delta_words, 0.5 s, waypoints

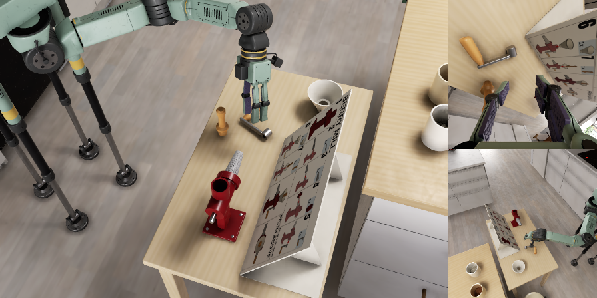R 20 1056 857, -3 89 -46, 50 -39 -77, 50. Base. Camera 1178, -4 82 57, 100 5 0

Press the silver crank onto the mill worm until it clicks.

R right 14 down 43 away 99 tipaway 20 ccw 14 tipleft 11 B500500500
